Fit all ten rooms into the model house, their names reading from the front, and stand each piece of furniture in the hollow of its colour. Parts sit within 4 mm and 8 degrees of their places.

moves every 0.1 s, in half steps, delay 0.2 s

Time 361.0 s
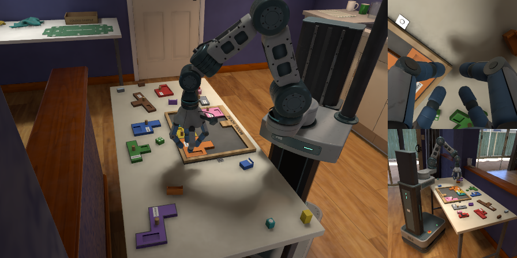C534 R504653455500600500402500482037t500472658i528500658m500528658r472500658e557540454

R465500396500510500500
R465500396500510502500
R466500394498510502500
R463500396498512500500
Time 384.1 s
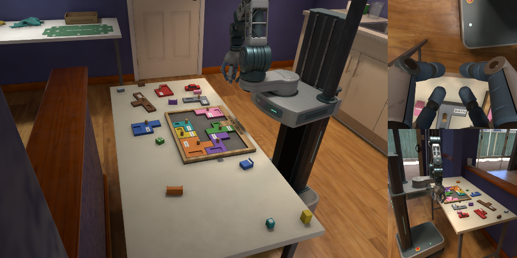C534 R562654609500600500461500408037t500472657i528500657m500528657r472500657e570537559

R402500513500492500500
R394500512500492500500
R392500512500492502500
R392500512500492502500
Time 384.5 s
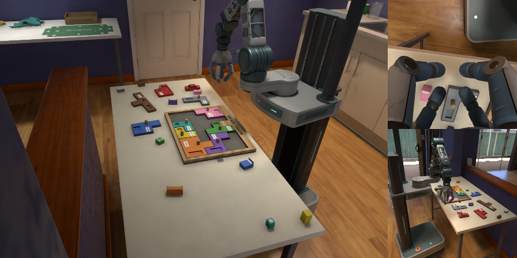C534 R541654611501600499466500406037t500472657i528500657m500528657r472500657e562540563

R392500514502490502500
R392500514502490502500
R392500512500492502500
R392500512500492502500
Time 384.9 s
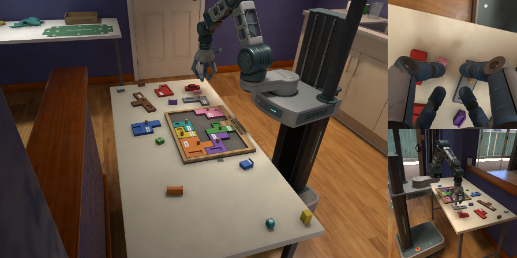C534 R518654614500600500473500404037t500472657i528500657m500528657r472500657e551545567

R392500514500490500500
R392500512502490500500
R392500512502492502500
R392500512500492502500
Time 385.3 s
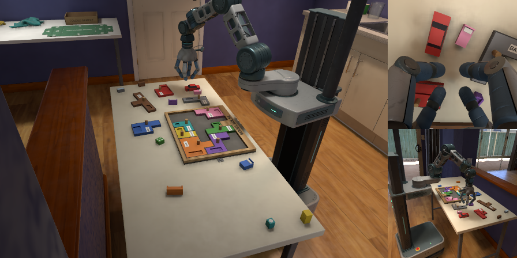C534 R495654616501600500479500402037t500472657i528500657m500528657r472500657e539552573

R392506514500490502500
R394516514500490502500
R407534511500492502500
R425548509
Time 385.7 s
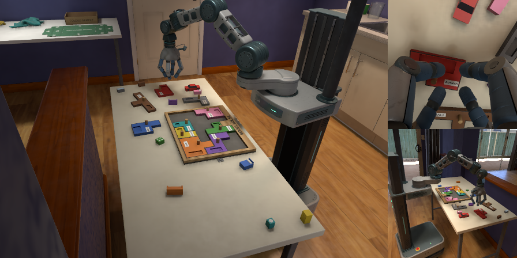C534 R472655619501600500486500401037t500472657i528500657m500528657r472500657e526564580

R455548508502498502500
R482538504
R496520502
R498508500
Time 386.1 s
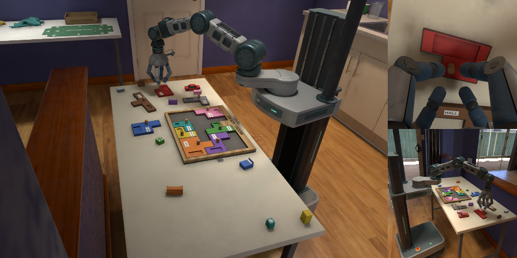C534 R461664620501600500488500401037t500472657i528500657m500528657r472500657e519574584

R500502500500500502500
hold
hold
R500508502
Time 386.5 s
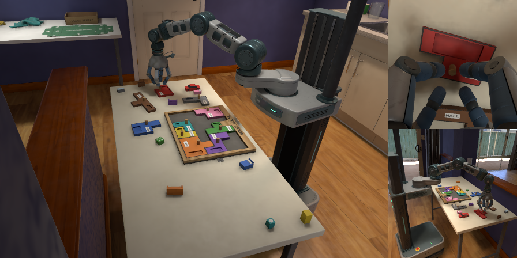C534 R461666620500600500488500401037t500472657i528500657m500528657r472500657e519576584

R502518502t500503500i496500500m500496500r504500500
R502528502
R502534500t500504500i496500500m500496500r504500500
R500530500t500504500i496500500m500496500r505500500e496522498
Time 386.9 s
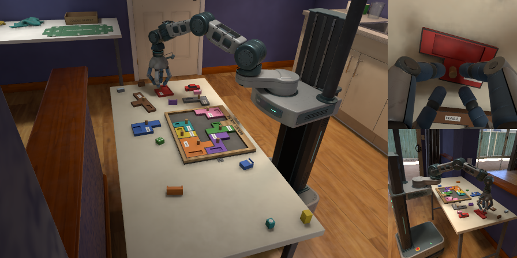C534 R461668620500600500488500401034t500473657i526500657m500526657r474500657e518577584

R500522500i496500500m500496500
R500510500t500504500i496500500m500496500r505500500
R502504500t500504500i496500500m500496500r505500500
R500502500i496500500m500496500r505500500
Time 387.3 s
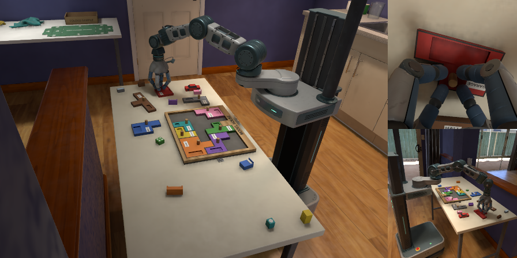C534 R461674620500600500488500401025t500478657i521500657m500522657r479500657e518581585

Rt500504500i496500500m500496500r505500500
Rt500504500i496500500m500496500r505500500
Ri496500500m500496500r505500500
Rt500504500i495500500m500496500r501500500
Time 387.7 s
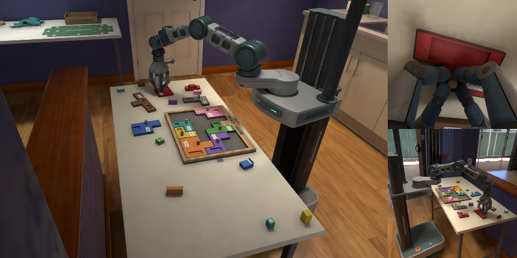C534 R461674620500600500488500401014t500483657i516500657m500517657r485500658e517581585

Rt500504501i501500500m500500501
R502498500t500503498i493500496m500493497r508500496
R502484498t500510493i481500488m500481488r521500488
R502464496t500517488i470500481m500470480r531500480
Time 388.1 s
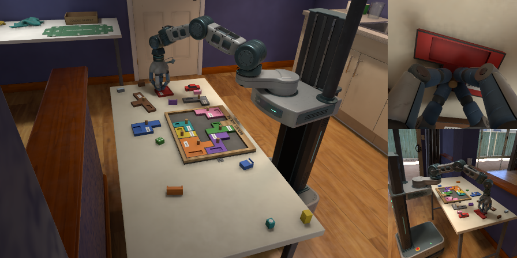C534 R461674620500600500488500401011t500486658i516500658m500516658r486500658e518581585

R507438487t500519488i468500479m500469478r532500478
R519422472t500518489i469500479
R537432447
R553452425
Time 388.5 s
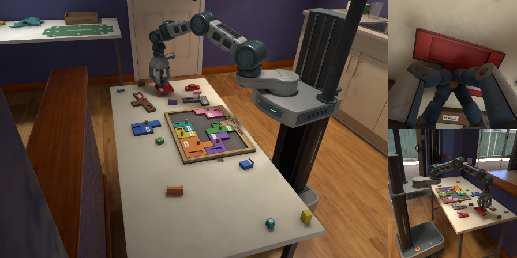C534 R463663618500600500488500401007t500487656i514500657m500514657r488500657e521572581

R560474411500502500500
R565488408
R565498406500504498500
R565500406
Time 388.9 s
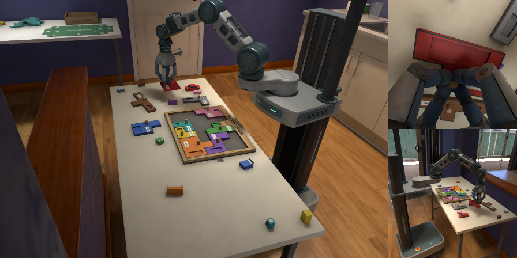C534 R474656603499600500487500401007t500487656i514500657m500514657r488500657e528560570

R565500406498502498500
R565498408498502498500
R565498408
R565500408500504498500e550474432
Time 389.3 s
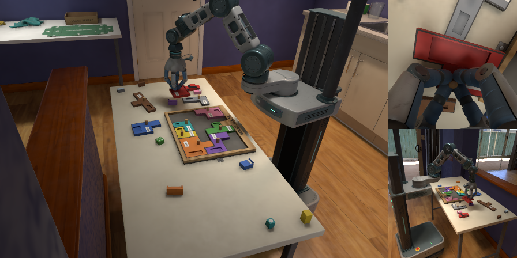C534 R489656580499600500485500401007t500487656i514500657m500514657r488500657e540547552

R565500408e550480432
R563500407
R563500407498502498500
R563500407498504498500
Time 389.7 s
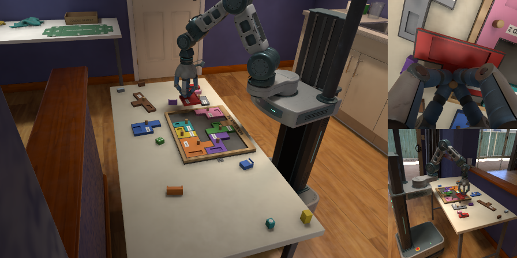C534 R502656563499600500483500401007t500487656i514500657m500514657r488500657e549543541

R565498408
R565498408500502500500
R565500408500502500500
R565500408500504498500
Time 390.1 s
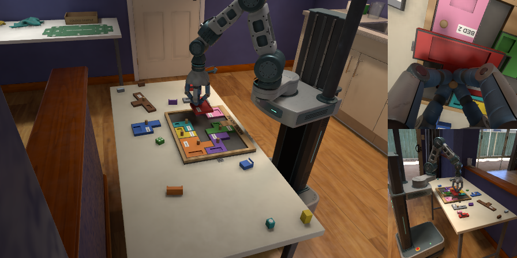C534 R517656541499600500481500402007t500487656i514500657m500514657r488500657e564538526

R563500407e563496448
R563500407e567500448
R565500408498502500500e569504454
R565502410498504500500e568504460
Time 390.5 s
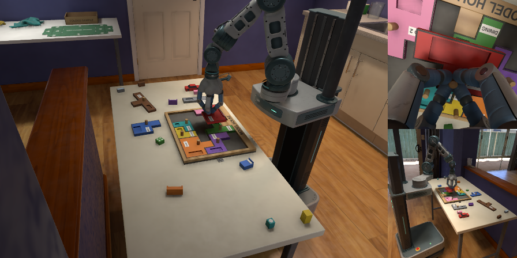C534 R531656521500600500479500402007t500487656i514500657m500514657r488500657e578536515

R563510409e555506465
R558520413e539506469
R545536432500500498500e513514473
R532546455e486516479
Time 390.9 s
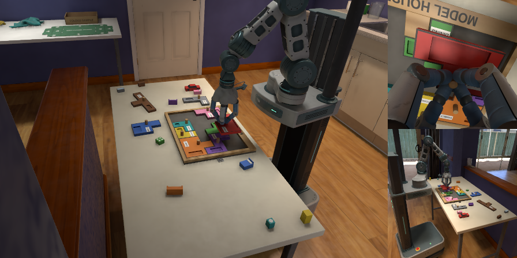C534 R544658502499600500477500403007t500487656i514500657m500514657r488500657e590537507

R516544477t500517490i470501479m500469478r531501478
R505534492
R500518500
hold
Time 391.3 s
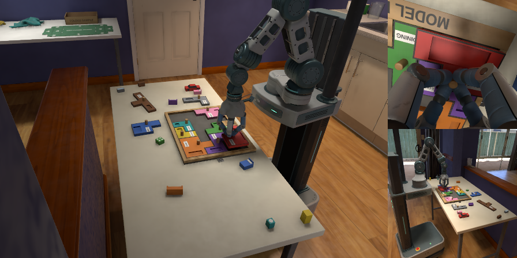C534 R548667496500600500477500403007t500487656i514500657m500514657r488500657e586541503

Ri470501480r531501479
Ri470501480r531501479
R500500500i469501480r531501479
R500502500i469501479r531501479
R500504500498498500500i469501479r531501479
R500506500i469501479r531501479
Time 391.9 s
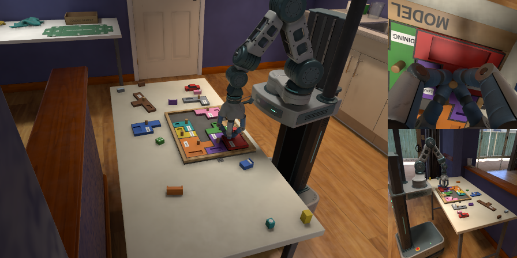C534 R549668496500600500477500403007t500487656i514500657m500514657r488500657e585541503

R500510500i469501479r531501478
R500514500i469501479r531501478
R500516500i469501479r531501478
R500512500i469501479r531501478
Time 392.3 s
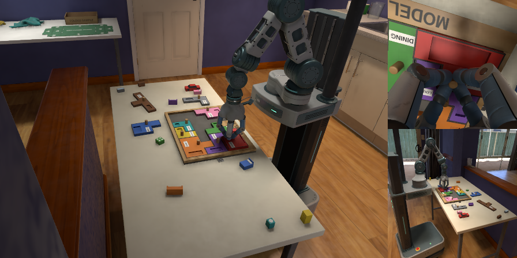C534 R549670496500600499478499403007t500487656i514500657m500514657r488500657e583541503

R500506500i469501479r531501478
R500502500i469501479r531501478
Ri470501479r531501478
Ri470501479r531501478
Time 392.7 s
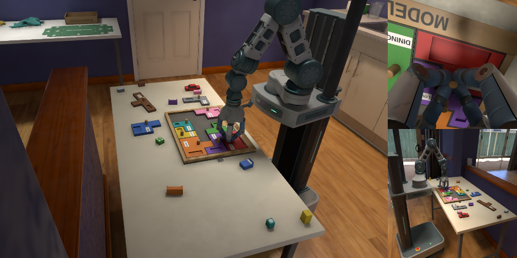C534 R548672496500600499478499403007t500487656i514500657m500514657r488500657e581543503

Rt500516490i470502479r531502478
Rt500513493i476501485m500476484r524501485
Rt500504498i492500496m500491496r509500496
R500498500t500499500i501500500m500501500r499500500
Rt500497500i503500500m500503500r497500500
R500494500t500495500i505500500m500505500r495500500
R500482500t500490500i509500499m500509499r489500499
R498468500t500493501i506500500m500507500r491500500
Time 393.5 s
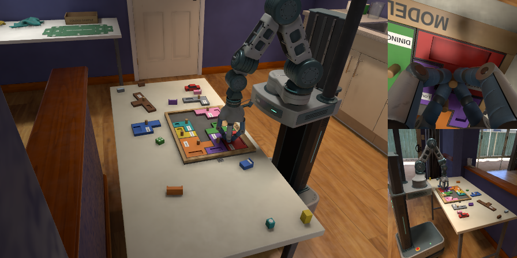C534 R548672496500600499478499403012t500485656i516500657m500516657r485500658e581543503

R492446503t500492501i508500500m500509500r490500500
R477430510
R448434519500496500500
R421450527500492500500
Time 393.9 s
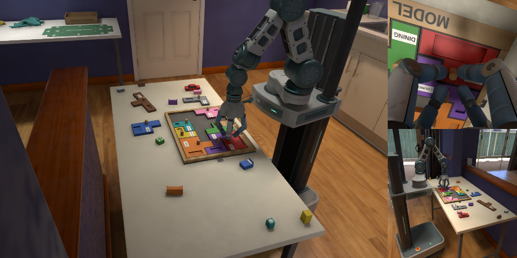C534 R547663496500600499478499403032t500474657i525500657m500526657r474500657e589538505

R405472533500492500500t500499500
R400486535500492500500
R400496535500492500500e429526511
R400500535500490500500e426528513
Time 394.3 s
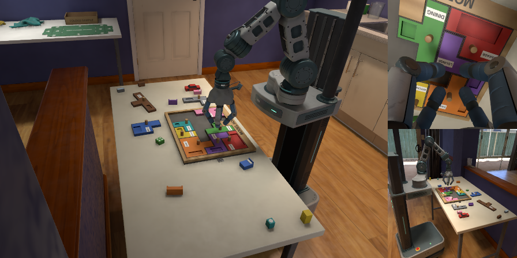C534 R531654502500600499483499402037t500472657i528500657m500528657r472500657e580539508

R402500535500490500500
R398500537500492502500
R398500537500492502500
R400500535502490502500
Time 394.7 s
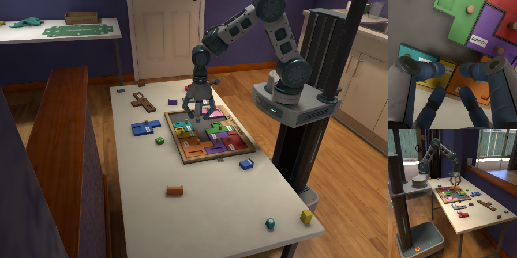C534 R512653508501600499489499401037t500472657i528500657m500528657r472500657e568543510

R400500535502490502500
R400500535500492502500
R400500535500492502500
R400502535500490502500
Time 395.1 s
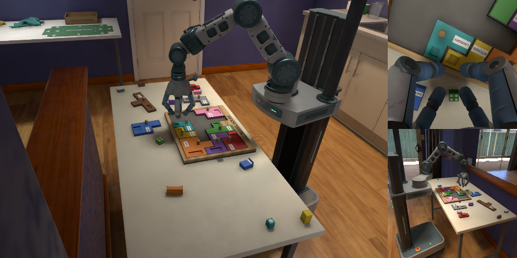C534 R491653516500600500496500400037t500472657i528500657m500528657r472500657e552550514

R402508535500490502500
R404518535500492502500
R417534530500494502500
R434546522500496502500
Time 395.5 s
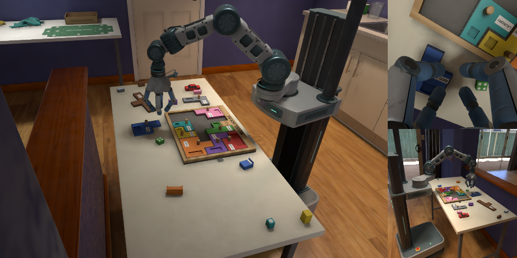C534 R467655524500600500503500400037t500472657i528500657m500528657r472500657e531562522

R461546512500498502500
R484538504
R496522500
hold
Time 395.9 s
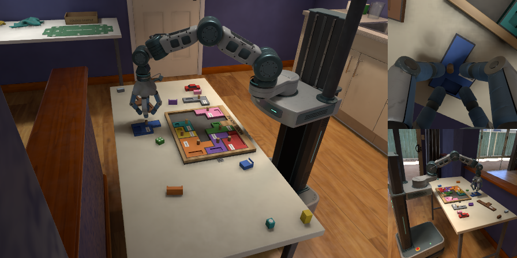C534 R455662528500600500506500400037t500472657i528500657m500528657r472500657e522570525

hold
hold
R500508500e500514496
R500518500t500504500i496500500m500496500r505500500e496516498
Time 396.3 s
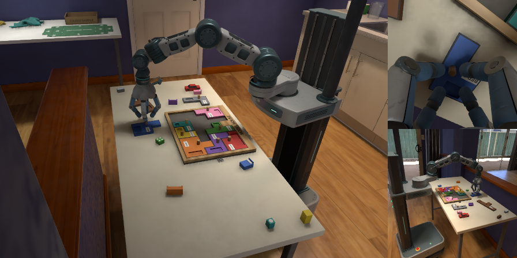C534 R455665528500600500506500400037t500472657i528500657m500528657r472500657e521572526

R500530500
R500534502t500504500m500496500r505500500
R500530500t500505500i496500500m500496500r505500500
R500522498i496500500m500496500r505500500
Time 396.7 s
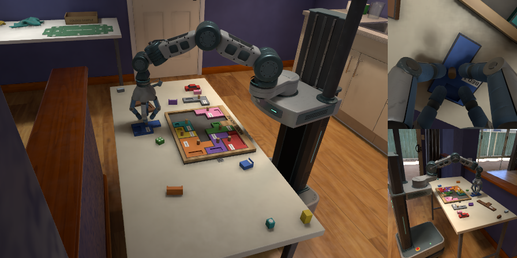C534 R455670528500600500506500400031t500475657i525500657m500525657r475500657e520575525

R500512500t500505500i496500500m500496500r505500500
R500506500t500505500i496500500m500496500r505500500
R500502500t500505500i496500500m500496500r505500500
Rt500505500i496500500m500496500r505500500
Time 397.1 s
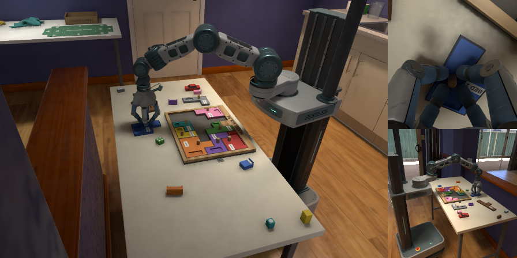C534 R455674528500600500506500400021t500481657i521500657m500521657r481500657e520577526

Rt500505500i496500500m500496500r505500500
Rt500505500i496500500m500496500r505500500
Rt500500499i498500500m500498500r501500500
Rt500507495i489500494m500488494r512500493
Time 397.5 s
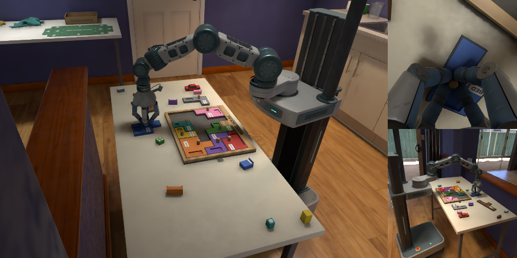C534 R455674528499600500506500400012t500486658i517500657m500517657r485500658e520577525

R500498500t500515491i477500486m500477486r524500485
R500486500t500521487i470500479m500469479r532500477
R502468500r530500478
R510446505t500519489
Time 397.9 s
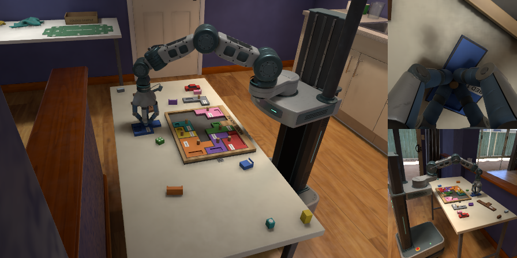C534 R455674528500600500506500400008t500488656i515500657m500515657r488500657e520576526

R519430512r529500479
R544432526t500518489
R569446537500502498500
R584468546e564448506
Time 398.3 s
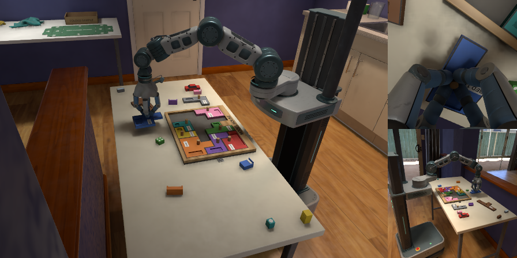C534 R459660531499600500506500400007t500489656i514500656m500515657r488500657e526566526

R588484548500502498500
R590496551500504498500
R590504551
R588514548500504498500
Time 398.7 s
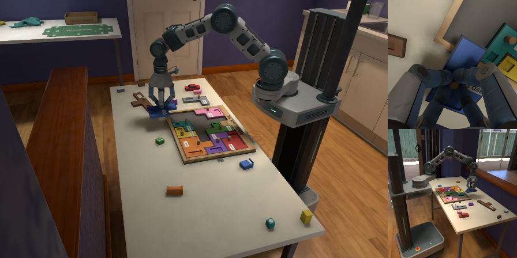C534 R477656541499600500504500400007t500489656i514500656m500515657r488500657e539556528

R580524544
R559536534
R536544519
R517542510
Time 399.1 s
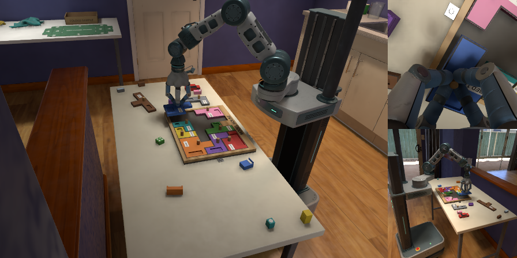C534 R493660550500600500502500400007t500489656i514500656m500515657r488500657e547551530

R506532503
R502516502500502500500
R500504500
hold
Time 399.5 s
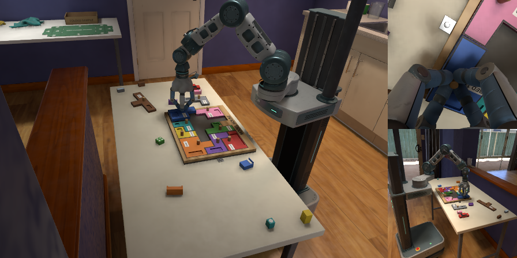C534 R496668551500600500501500400007t500489656i514500656m500515657r488500657e545553533

hold
R498502500
R498504500498502500500
R498506500t500517490m501470479
R500510500
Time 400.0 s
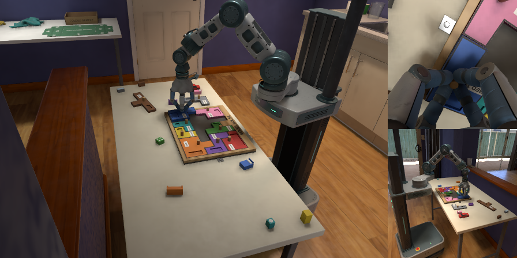C534 R496668551500600500501500400007t500489656i514500656m500515657r488500657e545554533

R500514500
R500516500
R500512500
R500506500
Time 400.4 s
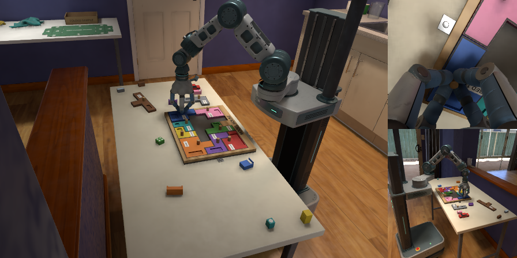C534 R496671552500600499500499400007t500489656i514500656m500515657r488500657e544555534

hold
R500500500
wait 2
Rt500509496i484500491m500484491r516500491
R500498500t500501500i499500500m500500501r499500500
R500496500t500498500i502500500m500502500r498500500
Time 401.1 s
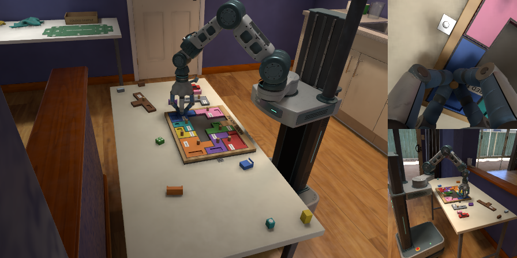C534 R496672552500600499500499400007t500488656i515500656m500515657r488500657e543556534

R500494500t500496500i504500500m500504500r496500500
R500484500t500489499i510500499m500510499r489500499
R500468500t500497500i502500500m500502500r497500500
R493446505t500490500i509500500m500509500r489500500
